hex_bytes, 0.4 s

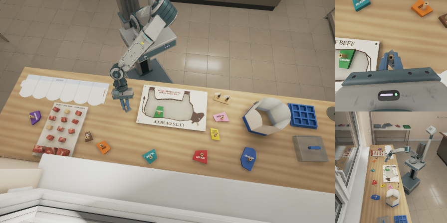R -247 878 343, 3 83 -56, -100 0 -6, 15. Base. Camera 1827, 0 94 34, 100 0 0

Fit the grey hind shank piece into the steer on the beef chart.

5F14C369D5D7816AF7FFF800800800
